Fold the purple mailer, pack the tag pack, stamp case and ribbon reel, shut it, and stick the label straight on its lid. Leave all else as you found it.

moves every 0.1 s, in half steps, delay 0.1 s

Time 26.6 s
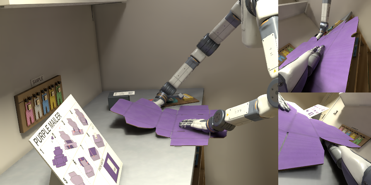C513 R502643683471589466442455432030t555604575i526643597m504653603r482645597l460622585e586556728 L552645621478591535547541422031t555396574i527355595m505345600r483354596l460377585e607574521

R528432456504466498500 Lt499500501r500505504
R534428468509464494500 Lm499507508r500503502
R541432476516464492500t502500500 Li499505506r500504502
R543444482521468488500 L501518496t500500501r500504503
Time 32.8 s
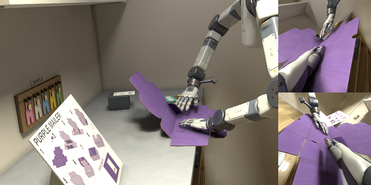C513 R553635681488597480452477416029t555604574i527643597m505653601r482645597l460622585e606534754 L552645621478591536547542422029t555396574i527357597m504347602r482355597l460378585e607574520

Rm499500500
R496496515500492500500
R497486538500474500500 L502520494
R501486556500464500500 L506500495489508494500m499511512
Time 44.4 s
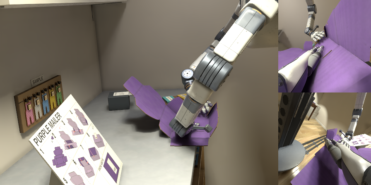C513 R564637678503597477515476404030t555604574i526643597m504654602r482645597l460623585e613551747 L540645620502590543476542413029t552395574i527356597m504346601r482355598l460378585e551553527

R507490528500522500500 Li502505506
R509488544500532500500 L496504479490496507500i501506506
R511492556502534501500 L496472455486490505500m500501501
R508496563500530500500i501499501 L493460422485488504500t496503507i501508507
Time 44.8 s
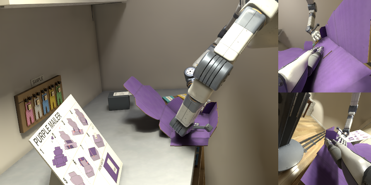C513 R565635684500597476500476403030t555604574i527644596m504654602r482645597l460623585e618548750 L540644618501591542477541412029t548396578i528358599m504347602r482355598l460378585e551552526

R507498570500526500500 L493468400489488502500t501501503i500504503
R497476570506512499500 L491482388493488500500t507499496i499496496
R484442568515494496500 L491490386494488498500m500499500
R471412546522480494500i499500500 L490492387495488496500t506499495i499495495
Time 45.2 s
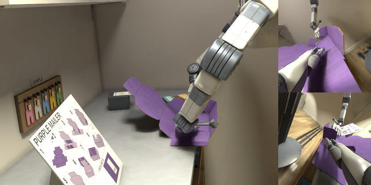C513 R566633696497597478487478403030t555604574i527643597m504654602r482645597l460623585e626541754 L539638601497593536484535408028t549398581i528362602m504347602r482355598l460378585e555542512

R464398521524476491500 L490494387494490495500t503499497
R464404485523478490500 L487494388494490495500t502499497m500499499
R462416457522480491500 L485494386495488496500i500499499m500499498
R469450424515486494500 L462494407495486496500
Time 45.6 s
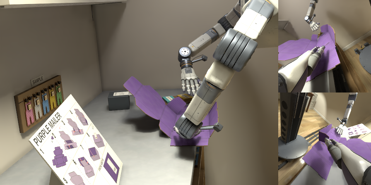C513 R559612700505600495501495400030t555604574i526643597m504654602r482645597l460623585e621532758 L537637576497595531493531405030t555397575i527357597m504346601r482355598l460378585e563534502

R475490404 L429492444494486495500m500499498
R482522391501498498500 L398492483494486495500m500499498
R483534390 L386494505492486494500m500498497
R482544394 L385494516492488497500e440504547
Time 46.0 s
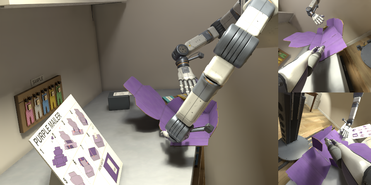C513 R555611682507600500506500400030t555604574i526643597m504654602r482645597l460623585e609537753 L522635565497596528504528404029t555396575i527356597m504349605r482355598l460378585e563531501

R485558404 L391494526492488497500m500497497
R487572410 L418498549494490498500
R488582416 L460504583
R491572438 L493506580m500498498
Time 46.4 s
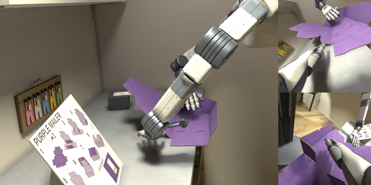C513 R552623662507600500506500400030t555604574i526643597m504654602r482645597l460623585e599549743 L503634572498597523511524403030t555396575i527356597m504346602r482355598l460378585e551532510

R497554470 L504504545m500499499
R499538494 Lm500499499
R502528501
R500522500
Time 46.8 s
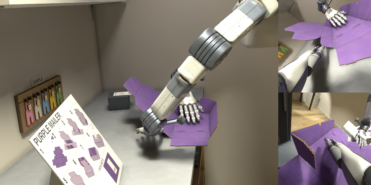C513 R551633657507600500506500400030t555604574i526643597m504654602r482645597l460623585e595556735 L503635581498597523511523403031t555396575i527356597m504345601r482355598l460378585e548534515

R500518500
R500516500m500498502
Rm500497504
Rm500497504
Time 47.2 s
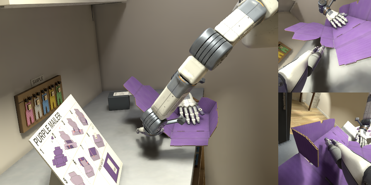C513 R551636657506600498506498400031t555604574i526643597m505657598r482646596l460623585e596558734 L503635581497597523511523403031t555396575i527356597m504345600r482355598l460378585e548534515

Rr500498502
Rm499495506r500498503
Rm499494507 L507502498
Rm499494508r500497503 L532502491
Rm499493508r499499501 L556504485500504500500
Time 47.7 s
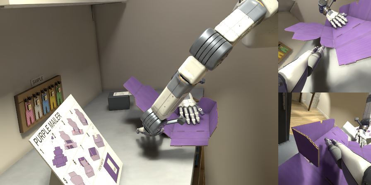C513 R551636656506600497506497400031t555604574i526643597m505656598r483646596l460623585e596558734 L504635580497597523511523403031t555396575i527356597m504345600r482355598l460378585e548534514

Rm499494507r499499501 L572504477500508500500
Rr500498503 L575502476500512500500
Rm499493508 L577500488501514498500
Rr500499501 L574498508501516498500
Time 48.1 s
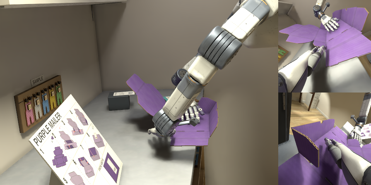C513 R551636656506600497506496400031t555604574i526643597m505656599r482646597l460623585e596558734 L516636577498597523507523403031t555396575i526357597m504345600r482355598l460378585e554532508

Rm499492508r500498502 L558488529500520500500
Rm499492508r499499501 L544478545500522500500
Rm499491509 L531478558500510500500
Rr500499501 L528486563500494500500m501501501
